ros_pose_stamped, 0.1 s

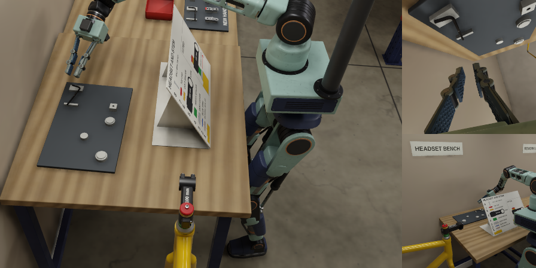R 714 -53 126, 33 80 -51, -93 38 0, 20. Base. Camera 427 1128 1167, -9 -65 -75, -100 5 8
pose: {position: {x: 0.7138, y: -0.0533, z: 0.1264}, orientation: {x: -0.485, y: 0.720, z: 0.276, w: 0.413}}
gripper: {position: 0.0200}
base: {forward: 0.0000, left: 0.0000, turn_left: 0.000}

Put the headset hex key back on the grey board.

pose: {position: {x: 0.7139, y: -0.0540, z: 0.1368}, orientation: {x: -0.486, y: 0.719, z: 0.278, w: 0.411}}
